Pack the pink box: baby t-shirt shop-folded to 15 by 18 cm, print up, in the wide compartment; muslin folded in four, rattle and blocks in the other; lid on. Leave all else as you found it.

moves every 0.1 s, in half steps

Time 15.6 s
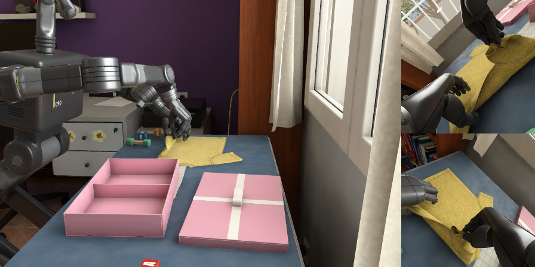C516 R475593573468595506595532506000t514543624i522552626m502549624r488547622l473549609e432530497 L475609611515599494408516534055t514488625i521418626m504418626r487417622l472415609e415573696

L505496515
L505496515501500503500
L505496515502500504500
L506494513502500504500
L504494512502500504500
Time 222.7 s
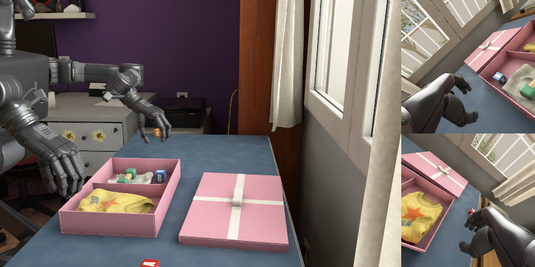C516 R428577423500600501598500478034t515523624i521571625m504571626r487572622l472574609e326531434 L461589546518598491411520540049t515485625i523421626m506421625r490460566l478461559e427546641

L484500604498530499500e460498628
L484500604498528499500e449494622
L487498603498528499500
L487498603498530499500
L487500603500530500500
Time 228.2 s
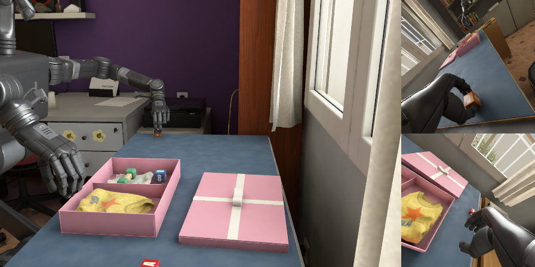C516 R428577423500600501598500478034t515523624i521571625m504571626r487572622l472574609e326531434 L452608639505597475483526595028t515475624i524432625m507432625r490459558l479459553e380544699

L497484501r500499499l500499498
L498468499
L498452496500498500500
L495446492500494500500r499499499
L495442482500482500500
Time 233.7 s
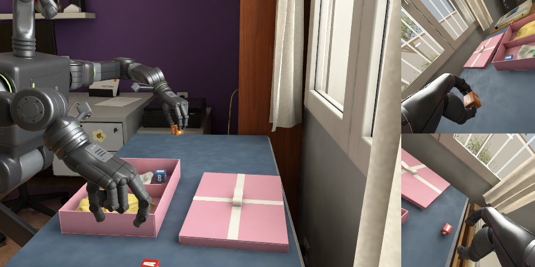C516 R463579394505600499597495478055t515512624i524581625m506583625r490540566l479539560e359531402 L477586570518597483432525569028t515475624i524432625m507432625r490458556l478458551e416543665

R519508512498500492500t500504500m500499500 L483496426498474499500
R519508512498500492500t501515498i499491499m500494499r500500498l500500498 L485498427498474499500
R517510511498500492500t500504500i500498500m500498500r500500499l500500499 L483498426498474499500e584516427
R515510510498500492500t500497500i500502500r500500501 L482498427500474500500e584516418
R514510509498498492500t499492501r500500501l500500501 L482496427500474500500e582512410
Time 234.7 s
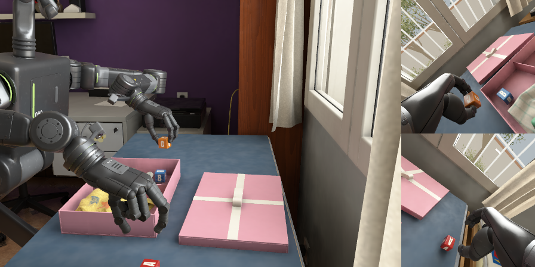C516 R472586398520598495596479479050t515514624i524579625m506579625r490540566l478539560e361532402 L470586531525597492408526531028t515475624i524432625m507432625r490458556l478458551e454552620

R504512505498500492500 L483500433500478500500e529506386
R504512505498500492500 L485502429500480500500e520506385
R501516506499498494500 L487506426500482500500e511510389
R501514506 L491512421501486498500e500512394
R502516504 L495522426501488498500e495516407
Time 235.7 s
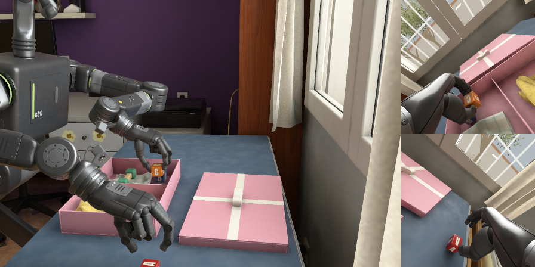C516 R474596399525597495595474480050t515514624i524579625m506579625r490540566l478539560e363535402 L467599503526596498404527510028t515475624i524432625m507432625r490458556l478458551e456560582

R499510502 L499540502499500502500
R499506502 L499530502
R499502502 L499520502
Le498498499
R498498503 L498500503
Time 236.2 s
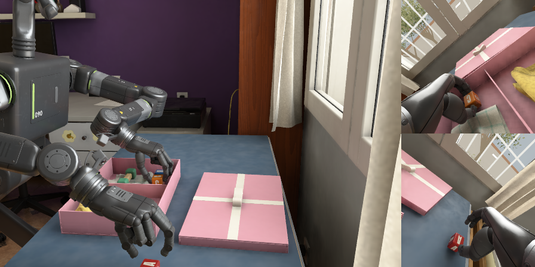C516 R474598399525597495595474480050t515514624i524579625m506579625r490540566l478539560e363535402 L467607503526597497404526510028t516475624i523432625m506432624r490457556l478458551e455564582

hold
Lt500483495m500506498
R499498502 Lt500487497i500506499m500505499
R499504502 L499498502t500496499i500502499m500502499
R498512503 Lt501501500i500499500m499500500
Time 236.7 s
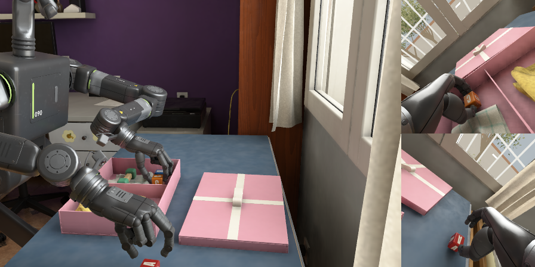C516 R474599399525597495595474480050t515514624i524579625m506579625r490540566l478539560e364535402 L467607503526597497404526510028t516476624i524432625m506432625r490457556l478458551e455564582

R498520503 L499500502t501501500m500499500
R499522502 Lt500501500i500498500m500498500
R499524502 L499498502t500502500i500498500m500498500
R499524502 L499494502i500498500m500498500
R498522503 L499488502
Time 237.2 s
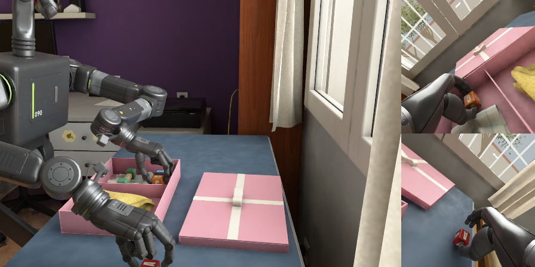C516 R474606399525597495595474480050t515514624i524579625m506579625r490540566l478539560e365537403 L467607503526597497404526510034t516478624i524429625m506429625r490457556l478458551e455564582

R500514504 L498480503r500500503l500501501
R498506503 L498468503t499500500r500501504l500502505
R499500502 L498460503r500502507l500501504
L497470501i500499500r500501504l501501506
Lm500499500r500500503
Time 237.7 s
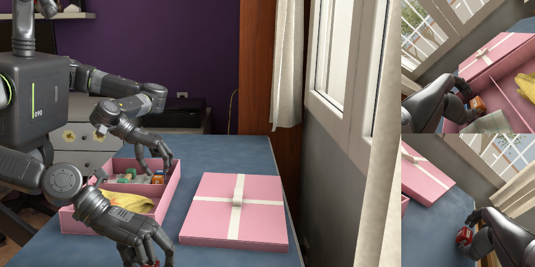C516 R474608399525597495595474480050t515514624i524579625m506579625r490540566l478539560e366538403 L466600503526597497404526510035t515479624i524428625m506428625r490459562l478460556e456561582

L499496502r500500502l501501504
Lr500500502l500500502
hold
Lr500501501
Rt500506500i500495500m500495500 L499490502r500501501
L498474503
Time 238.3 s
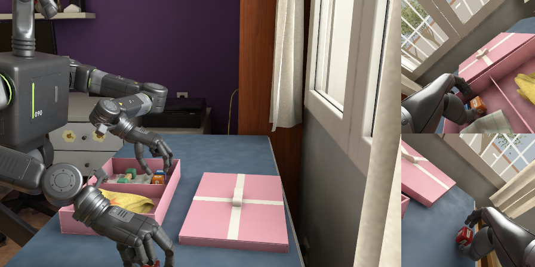C516 R474608399525597495595474480048t515515624i524578625m506578625r490540566l478539560e366538403 L467599503526597497404526510036t515479624i524428625m506427625r490459565l478461559e456561582

Ri500495500m500495500 L496458502e508474495
Rt500504500i500495500m500495500 L493446503500504500500
Rt500504500i500495500m500495500 L489446517500514500500
Ri500496500m500495500 L487454544502526501500
Rt500504500i500496500m500495500 L488468572503534502500
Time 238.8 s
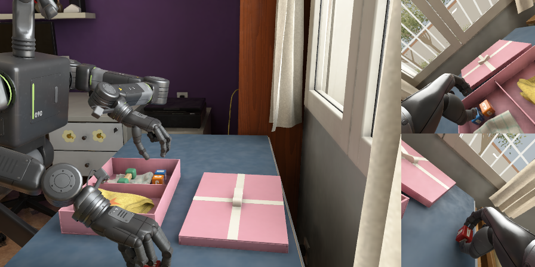C516 R474608399525597495595474480032t515522624i524570625m506569625r490540566l478539560e366538403 L465588506525597495405526519036t515479624i524428625m506427625r490460566l478461559e458554588

Rt500499500i500496500m500498500 L489476597502538504500e497478640
Ri500495500m500501500 L490482607501540503500e481480658
Rt500505499i500499500m500498499e504496500 L490484607501540503500e462482665
Rt501514497i499498499m500495498r500500498l501500498 L491490596502540504500e445484655
Rt502519495i499495498m500492497r500500497 L497492588502538504500e431482643
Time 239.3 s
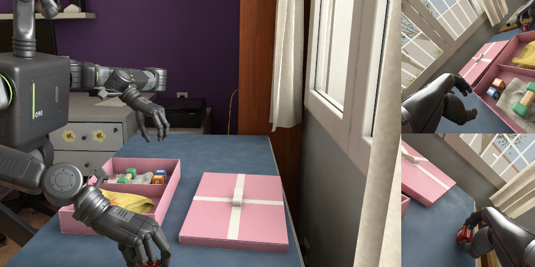C516 R474608399525597495595474480030t515523624i524568625m506568625r490540566l479539559e366538403 L462583532520597489418523552036t515479624i524428625m506427625r490460566l478461559e451549627

Ri499493498m500492498l501500497 L497496583502538504500e421482630
R499498502t501516496i499492498m500491497r500500497 L498496582502540504500e411480619
Rr500500497l500500498 L498494579502540504500e408478605
Rr500500497l500500498 L500494578501538503500e407478588
Rr500500497l500500498 L502496572501536503500
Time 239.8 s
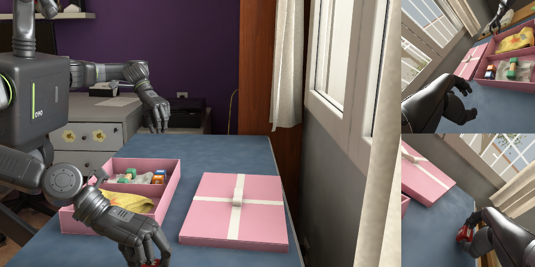C516 R474608399525597495595474480028t515525624i523568625m506568625r490540561l479539555e366538403 L461583553513598486440519578036t515479624i524428625m506427625r490460566l478461559e428544657

L506496563501534503500
Rr500501497l500501498 L504496550502528501500
L503498540500522500500
L500498531500518500500
Rr499501499l500501498 L501498522502514501500
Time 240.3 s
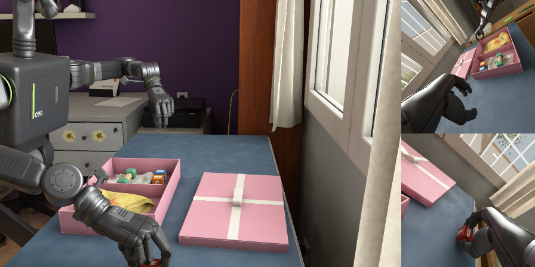C516 R474608399525597495595474480028t515525624i523568625m506568625r491541557l479540553e366538403 L463582565508598483459519589036t515479624i524428625m506427625r490460566l478461559e416542665

L499498513502508501500
hold
Rr500501499
hold
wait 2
R497486501
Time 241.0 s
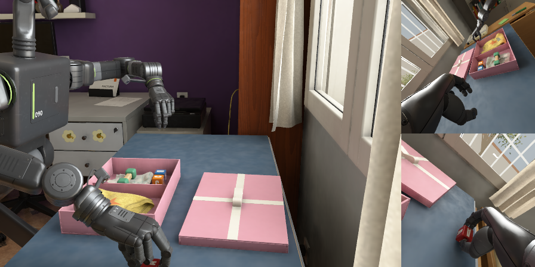C516 R474608399525597495595474480028t515525624i523568625m506568625r490542556l478541551e366538403 L463582567507598484462518591036t515479624i524428625m506427625r490460566l478461559e415542666

R497474501
R498458503
R497448505
R495440511
R492442521
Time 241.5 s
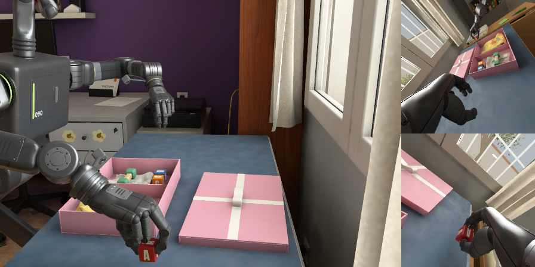C516 R473596401525597495595474480028t515525624i523568625m506568625r490542556l478541551e363535402 L463582567507598484462518591036t515479624i524428625m506427625r490460566l478461559e415542666

R489446543
R487452563500498500500
R488464572500496500500e491490499
R488478575e502490501
R489488574500498500500
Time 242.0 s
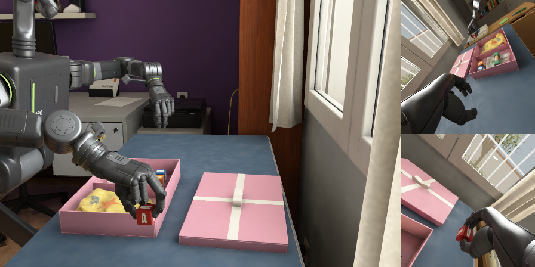C516 R470588417525597495595474482028t515525624i523568625m506568625r490542556l478541551e360533402 L463582567507598484462518591036t515479624i524428625m506427625r490460566l478461559e415542665

R489496574500496500500
R491498575
R491498575
R493496576500498500500
R493496578500496500500
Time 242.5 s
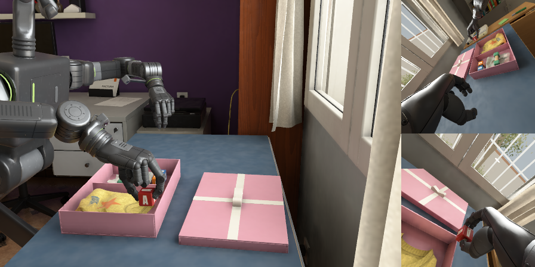C516 R469587437526597495595474484028t515525624i523568625m506568625r490542556l478541551e365533403 L463582567507598484462518591036t515479624i524428625m506427625r490460566l478461559e415542665

R493498578e536488506
R492498580500496500500e543486511
R492496580e546486513
R493498578502496501500t500516496e551488516
R493500578
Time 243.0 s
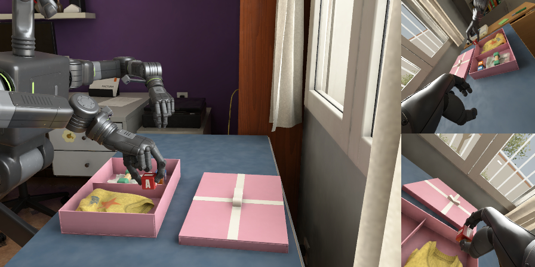C516 R467587457525597497596474487028t515525624i523568625m506568625r490542556l478541551e376530406 L462582567507598484462518591036t515479624i524428625m506427625r490460566l478461559e415541665

R494500577500498500500
R495494575
R494498574500496500500
R495498572
R495500572500496500500
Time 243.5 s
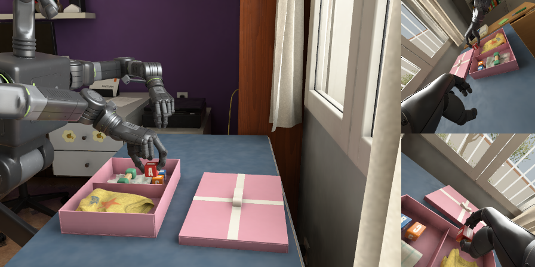C516 R466587477526597497596474489028t515525624i523567625m506568625r490542556l478541551e391528412 L463582567507598484462518591036t515479624i524428625m506427625r490460566l478461559e415542665

R495508575e568496543
R496520573e570502546
R496534559500498500500
R496548540
R497550519
